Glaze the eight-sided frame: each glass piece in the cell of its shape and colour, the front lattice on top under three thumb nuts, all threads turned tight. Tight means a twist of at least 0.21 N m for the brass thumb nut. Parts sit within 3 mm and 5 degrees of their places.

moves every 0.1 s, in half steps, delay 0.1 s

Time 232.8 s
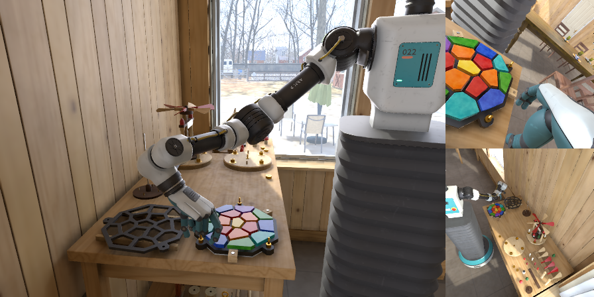C516 R484604406500600500596500472055t515512625i523581625m506582626r490540566l479539559e523540454

hold
hold
R497496505500508500500t500497500i500504500m500503500
R490498510500516500500t500492500i500509500m500508500
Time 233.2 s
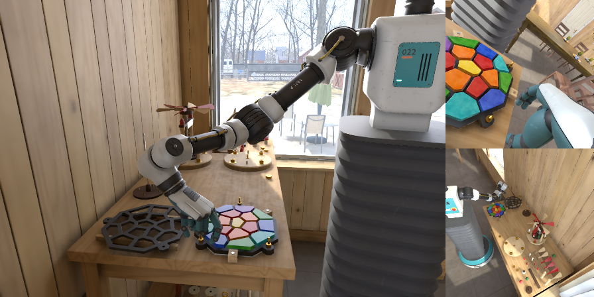C516 R484604406500600500596500472055t515512625i523581625m506582626r490540566l479539559e523540454

R479498520500526500500
R472498522500534500500
R467498527500540500500
R467500527500542502500
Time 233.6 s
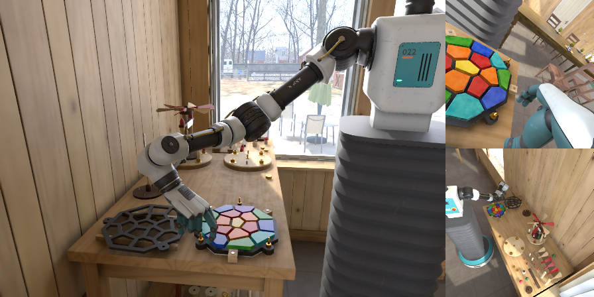C516 R480604409500600501589500455070t515504625i523590625m506589626r490540566l479539559e520538459

R467500527500542502500
R467498527500540502500
R467498527498540500500
R467498527498540500500
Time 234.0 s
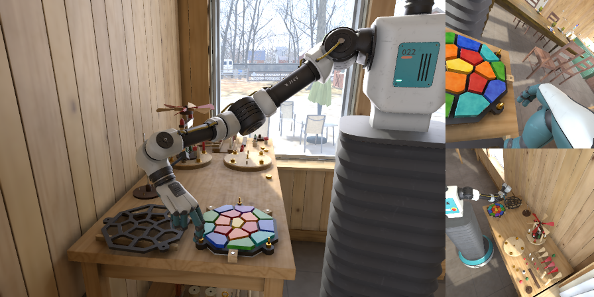C516 R474605414500600501576500435071t515504625i523590625m506590626r490540566l479539559e519536466

R468500525500542500500
R468500525500542502500
R467500527500542502500
R467498527500540500500
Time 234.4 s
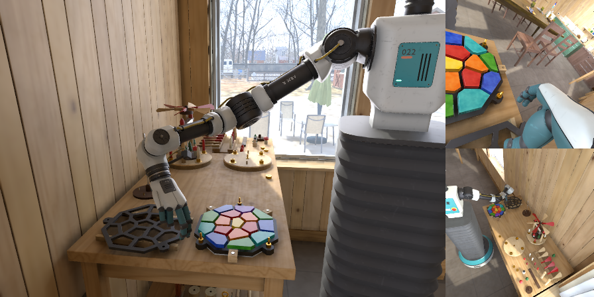C516 R467605419500600500556500417071t515504625i523590625m506590626r490540566l479539559e517533473

R465498527500540500500
R466498525500540500500
R468500525500542502500
R468500525500542502500
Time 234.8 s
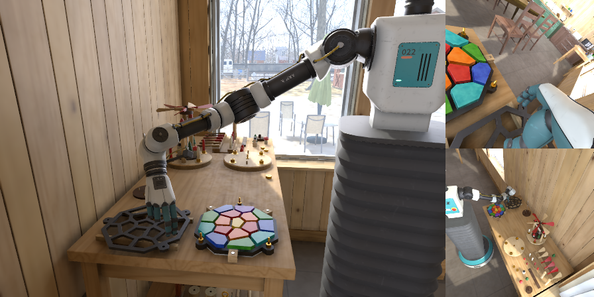C516 R459606424501600500529500404071t515504625i523590625m506590626r490540566l479539559e516529479

R467500527500542502500
R467498527500540500500
R468498525500540500500
R468500525500540500500
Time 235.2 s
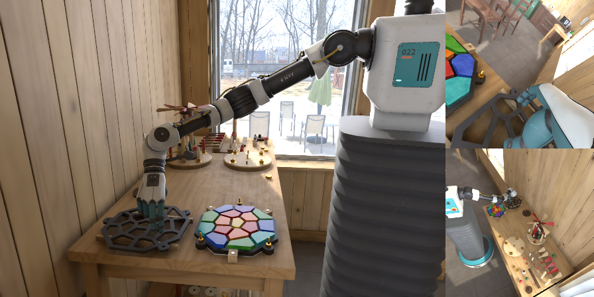C516 R452606429500600500502500400071t515504625i523590625m506590626r490540566l479539559e516527484

R468500525500542502500
R467498527500542502500
R472498522500538502500
R477498519500532500500
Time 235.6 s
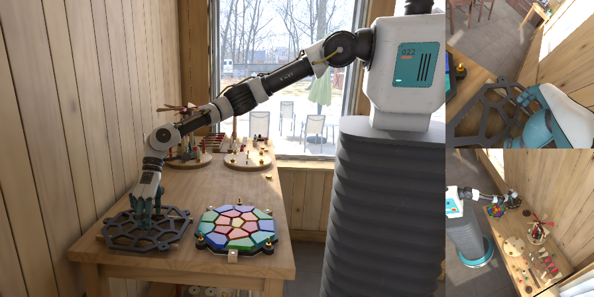C516 R445607434500600499475499403071t515504625i523590625m506590626r490540566l479539559e516525487

R482498514502524500500
R488496509502516500500
hold
R502496500500504500500
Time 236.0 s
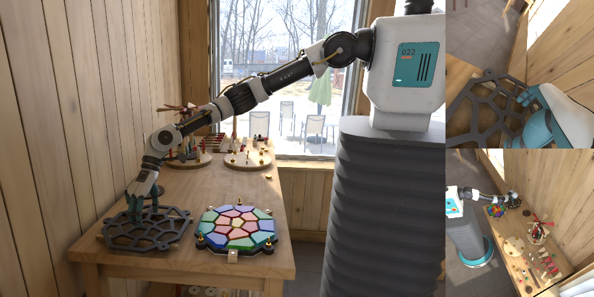C516 R441607437500600500462500408071t515504625i523590625m506590626r490540566l479539559e516525488

hold
hold
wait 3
R505496497
hold
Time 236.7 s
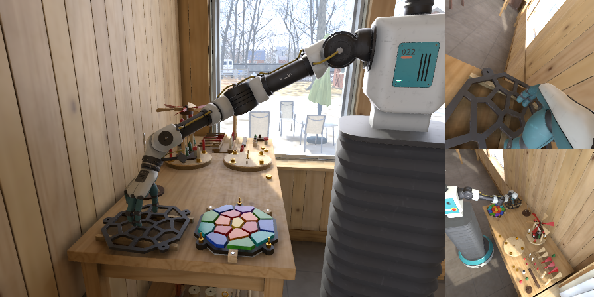C516 R441608437500600500460500408071t515504625i523590625m506590626r490540566l479539559e516525488

hold
R505494497
hold
hold
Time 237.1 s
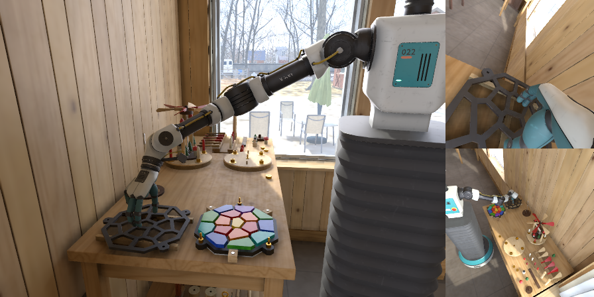C516 R441608437500600500460500408071t515504625i523590625m506590626r490540566l479539559e516525488

R504512499t500503500i500495500m500495500
R502526498500500502500
R505532497i500495500m500495500
R503524497t500503500i500495500m500495500
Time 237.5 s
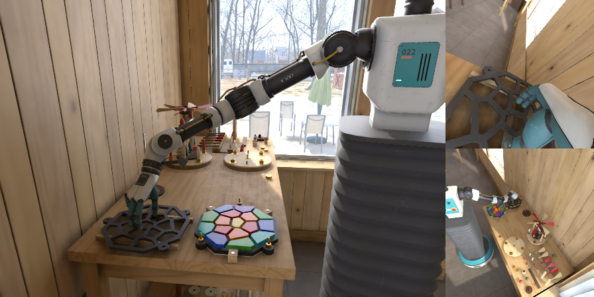C516 R441611436500600500460500408064t515506625i523585625m506585626r490540566l479539559e517528486

R504512499i500495500m500495500
R506504499t500503500i500495500m500495500
Rt500503500i500495500m500494500
Rt500503500i500495500m500494500
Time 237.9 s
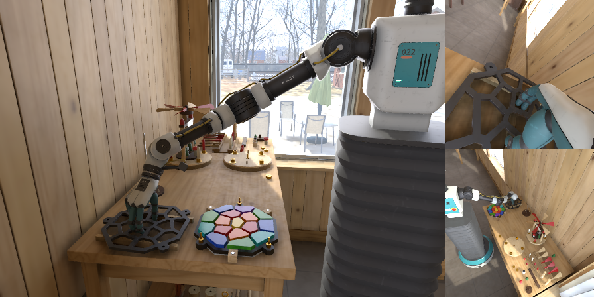C516 R441614436500600500460500408056t515509625i523580625m506580626r490540566l479539559e518531482

Rt500503500i500495500m500494500
Rt500503500i500495500m500499500
Rt500504499i500495500m500500499
Rt500499499i500495500
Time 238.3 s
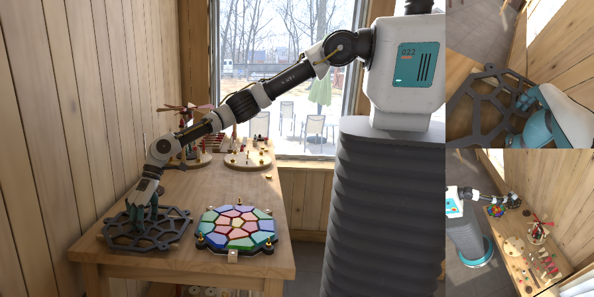C516 R441614436500600500460500408048t515512625i523573625m506576626r490540566l479539559e518531482

Rt500499500i500495500
Rt500512499i500495499m500494499r500500499l500500499
Rt501525496i499490497m500488497r500500497l500500497
Rt502534492i498486495m499484495
Ri498485496r500500497
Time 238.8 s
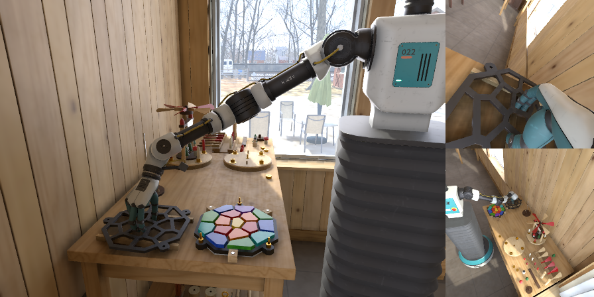C516 R441614436500600500460500408044t515514624i524571625m507574625r490540564l479540557e518531482

R502486498t502533492i498484496m499484495r500500497l501501498
R502472498l501501498
R504452501502506500500r500500497l501501498
R511434498502518502500m500484495r500500497l500500498
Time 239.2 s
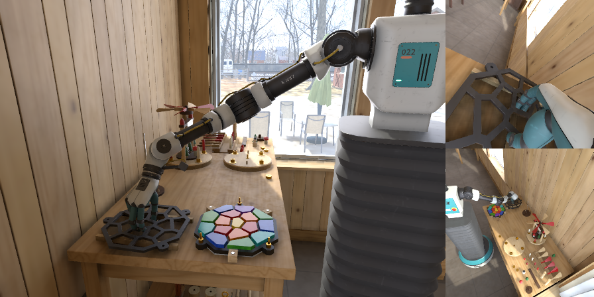C516 R441613436500600500460500408043t515514624i523571625m506574625r490540561l479540555e518530483

R521436497502526502500
R528452492500532500500r500501497l500500498
R528472492498534500500
R529484490498534500500
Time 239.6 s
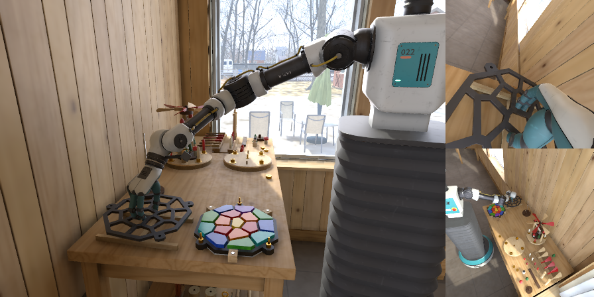C516 R444603436499600501446500416043t515514624i523570625m507574625r491541558l479540553e516516497

R529488490498534500500r499501499l500501499
R531490491498534500500
R534490493498534500500
R538490496500534500500t503533492r500502499
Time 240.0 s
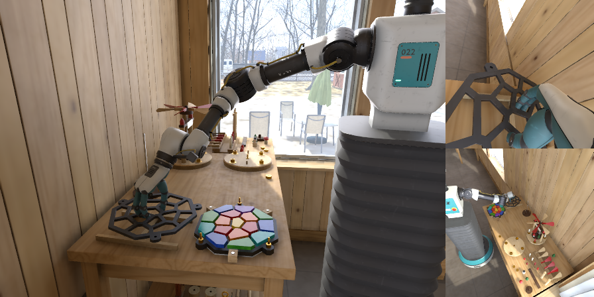C516 R449603434499600500429500430043t515514624i523570625m507574625r490542556l478541551e517514501

R546490498500536500500
R554492498500538500500
R564492500500540500500
R570492499498540500500
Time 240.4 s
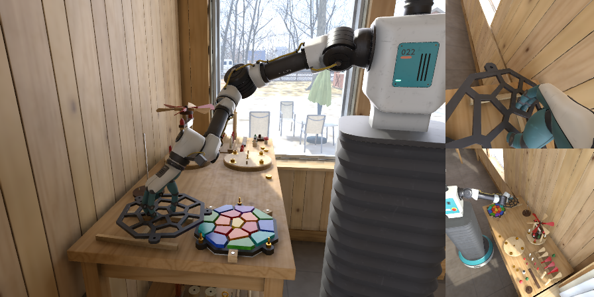C516 R456603434499600501416500445043t515514624i523570625m507574625r490543556l478542551e517511503

R578492501498542500500
R584496503498544500500e523534526
R589496506500544500500e553586545
R593498507500542500500e571614547
